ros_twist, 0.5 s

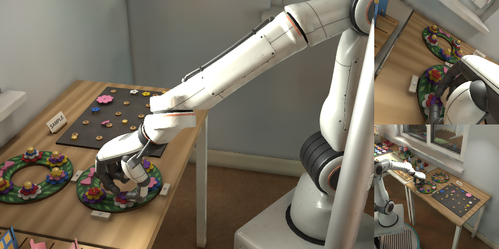R 382 354 22, 1 0 -100, 96 29 1, 9, tips 25 43 155, 25 85 157, 9 62 98, -14 58 87, -31 57 79. Base. Camera -297 754 683, 64 -57 -52, -67 -74 -2

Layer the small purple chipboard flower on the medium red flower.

twist: {linear: {x: 0.000, y: 0.000, z: 0.000}, angular: {x: 0.00, y: 0.00, z: 0.00}}
gripper: {position: 0.017}
thumb: {thumb_x: 0.000, thumb_y: -0.017, thumb_z: 0.001}
index: {index_x: -0.002, index_y: 0.020, index_z: 0.001}
middle: {middle_x: 0.000, middle_y: 0.000, middle_z: 0.004}
ring: {ring_x: 0.000, ring_y: 0.000, ring_z: 0.003}
little: {little_x: -0.002, little_y: -0.002, little_z: 0.003}
cmd_vel: {linear: {x: 0.000, y: 0.000}, angular: {z: 0.000}}
